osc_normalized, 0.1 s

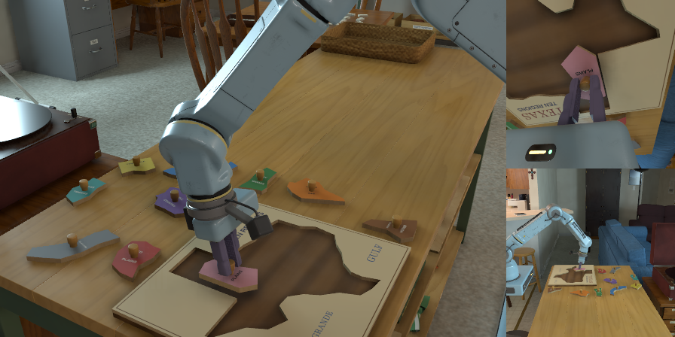R 540 190 52, -21 1 -98, 6 100 0, 14. Base. Camera 205 698 530, 44 -77 -47, -87 -49 0

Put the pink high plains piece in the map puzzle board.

[0.005, 0.003, -0.006, 0.000, 0.000, 0.000, 1.00, 0.000, 0.000, 0.000]
